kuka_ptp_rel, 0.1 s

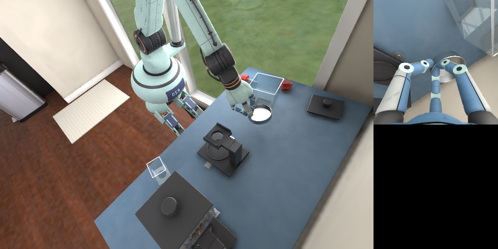R joints 8 19 111 35 23 -62, 515 -23 108, 35 16 -92, 84 37 39, 2, tips 0 -14 146, 7 3 146, -5 3 147. Torso joints 175. Base. Camera 747 -443 686, -54 32 -78, 71 67 -22

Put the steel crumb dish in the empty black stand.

PTP_REL {A1 1.38, A2 -3.01, A3 4.32, A4 1.45, A5 -0.83, A6 -0.41}
GRIP(0.0)
